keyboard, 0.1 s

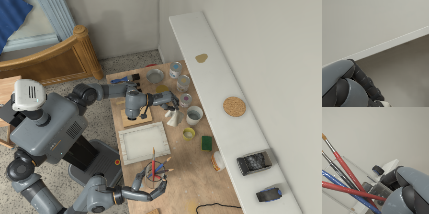R -3 787 130, 64 0 77, 77 -1 -64, 40, tips 17 15 123, 26 73 124, 6 71 124, -15 72 120. L 87 951 480, 63 77 -11, -74 56 -38, 0, tips 16 -35 124, 24 -49 124, 6 -47 124, -13 -48 121. Camera 2240, 1 89 45, 100 -1 0

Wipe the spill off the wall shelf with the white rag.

R> x15 thumb 1 0 -1 ring -1 1 0 L> a4 r11 w21 i1 q2
